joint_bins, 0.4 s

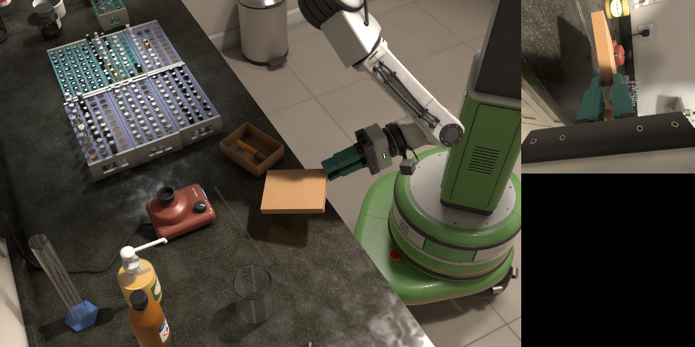R joints -94 82 -131 80 -132 112 59, 234 487 103, 77 57 -27, 21 17 96, 16. Torso joints 591. Camera 61 1265 984, 26 -62 -74, -94 -33 -5

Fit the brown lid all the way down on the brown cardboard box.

157 133 113 142 187 134 176 37 128
